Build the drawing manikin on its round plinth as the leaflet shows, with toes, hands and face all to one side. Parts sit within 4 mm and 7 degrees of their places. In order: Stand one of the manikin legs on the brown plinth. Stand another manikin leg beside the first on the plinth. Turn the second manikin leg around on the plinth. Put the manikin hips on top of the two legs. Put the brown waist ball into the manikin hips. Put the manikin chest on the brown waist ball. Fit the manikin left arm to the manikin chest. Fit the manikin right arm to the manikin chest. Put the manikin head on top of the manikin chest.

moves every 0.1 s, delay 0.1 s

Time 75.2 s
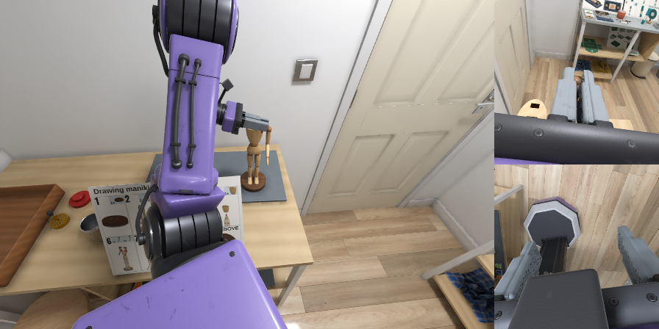C547 R619592207500600500547500412094e540510204 L516596379597526499499500400009e484519329 E562547

hold
L500500500
hold
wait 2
L500500503
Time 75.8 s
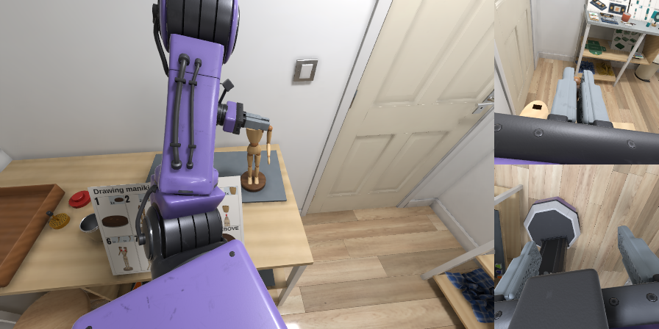C547 R619592207500600500547500412094e540510203 L516596380597525501501500400009e484519328 E562547

L500501507
L499502512
L499502516
L499502518
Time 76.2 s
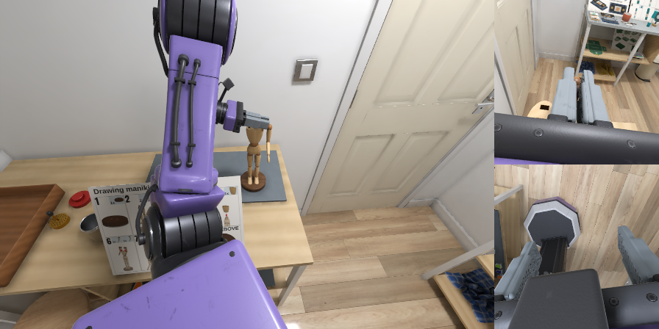C547 R619592207500600500547500412094e540510203 L516596383597526500501500400009e484520329 E562547

L499501518
L499501515
L499502511
L500503505e503504505
